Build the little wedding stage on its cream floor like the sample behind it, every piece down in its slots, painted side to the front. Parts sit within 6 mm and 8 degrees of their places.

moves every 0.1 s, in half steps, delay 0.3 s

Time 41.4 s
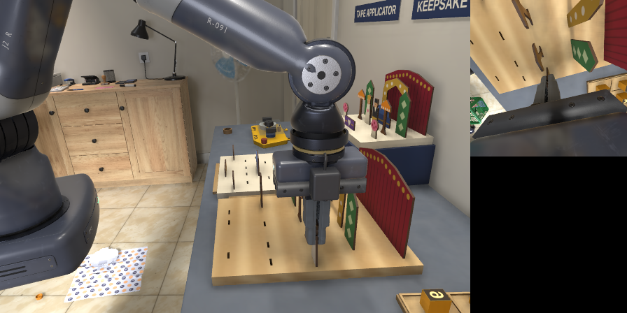C522 R524573341500600499600500501003e457464357

R496414508
R492418520
R485432546
R478452572
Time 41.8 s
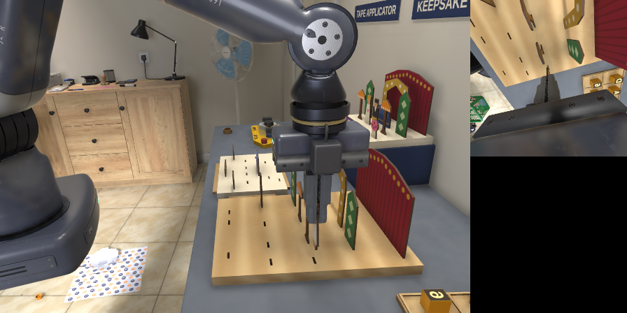C522 R524561342500600499600500501003e453459359

R474472591
R472486598
R471496600
R471498600
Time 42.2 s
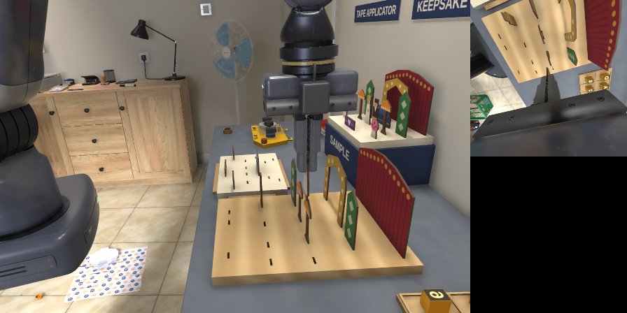C522 R521547351500600499600500501003e445453364

R470498598
R471500600
R473502600
R471504600
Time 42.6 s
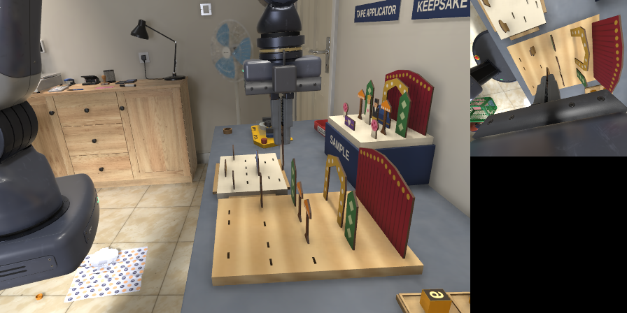C522 R516545373500600498600500501003e439450372

R472508598
R473514595
R473522593
R472532591
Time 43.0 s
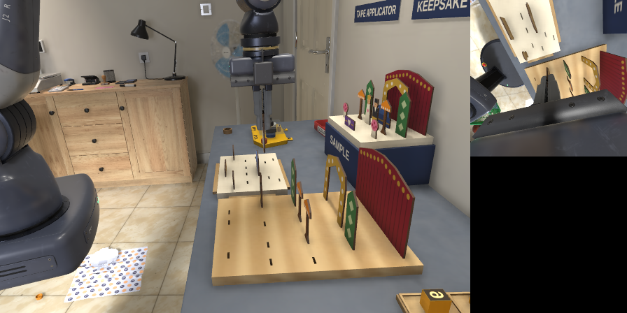C522 R510546395500600498600500501003e436448380

R477548581
R480560567
R487562545
R494556524
